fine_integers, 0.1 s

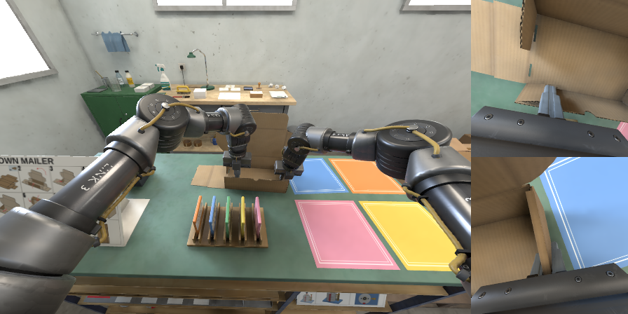R 684 -162 22, 33 0 -94, 1 -100 1, 9. L 627 53 67, 2 0 -100, 0 -100 0, 0. Base. Head 6 38. Camera 133 10 560, 78 8 -61, 10 -99 0
68369,-16187,2175,30911,194,5264,884,62736,5328,6738,31397,-69,371,0,0,0,0,1044,6641

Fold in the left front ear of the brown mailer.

68501,-16415,870,30779,237,5574,0,63841,5556,6807,31376,-7,693,10,-2,0,0,1047,6642
